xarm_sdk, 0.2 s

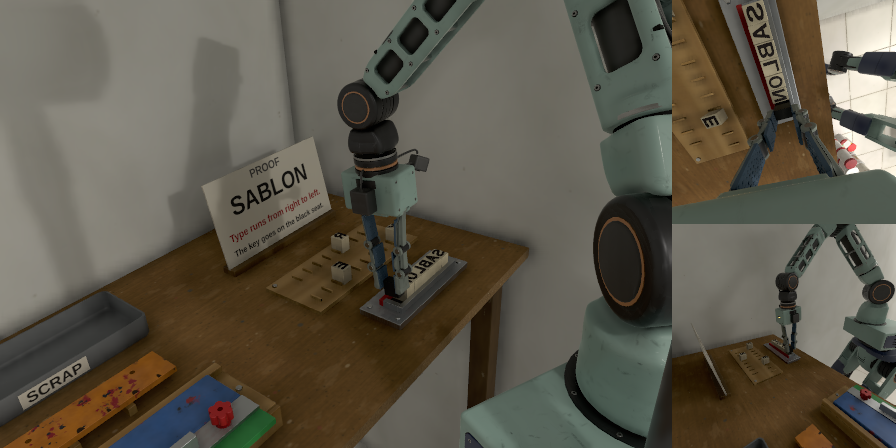R 453 24 909, -10 -4 -99, -91 -40 10, 27. Base. Camera -201 408 1400, 81 -37 -46, -45 -89 -7
arm.set_servo_cartesian([452.6, 24.4, 908.7, 174.0, 0.3, -66.1])
arm.set_gripper_position(164)
base.move(0.0, 0.0, 0.0)

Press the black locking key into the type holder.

arm.set_servo_cartesian([451.9, 22.2, 908.0, 174.1, 0.2, -65.7])
arm.set_gripper_position(0)
base.move(0.1, 0.0, 0.0)
